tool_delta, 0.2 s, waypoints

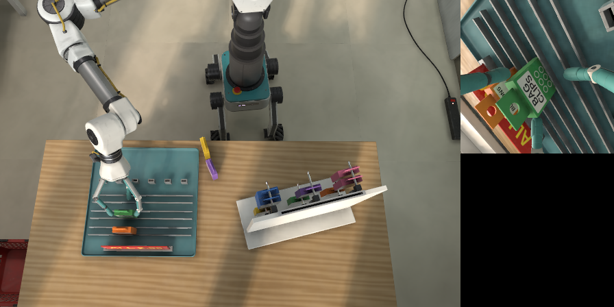R -328 1081 158, 0 83 -56, 87 28 41, 74, tips 0 -43 199, 37 21 199, -38 21 200. Base. Camera 1139, 0 95 30, 100 0 0

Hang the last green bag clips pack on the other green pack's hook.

R500500500500500500482t500511500i491495500m510495500 B500500500
